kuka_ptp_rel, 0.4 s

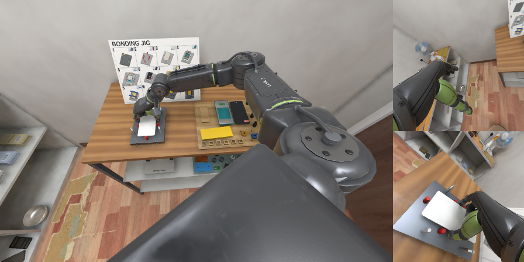R joints 78 38 -98 86 83 -37 -10, 552 -105 47, 7 -4 -100, 54 84 0, 49, tips 15 3 124, 15 91 125, 6 45 65, -10 42 57, -22 41 52. L joints 126 70 -74 101 92 -105 31, 402 370 478, 0 0 -100, -100 0 0, 96, tips 15 12 123, 21 -106 124, 4 -106 125, -13 -107 122, -28 -104 102. Torso joints 424. Base. Head -37 56. Camera 80 -41 581, 44 -33 -83, -60 -80 0

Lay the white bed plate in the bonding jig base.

R: PTP_REL {A1 -1.08, A2 -0.34, A3 -0.07, A4 -0.82, A5 -0.38, A6 0.83, A7 -0.44}
R: GRIP(34.1)
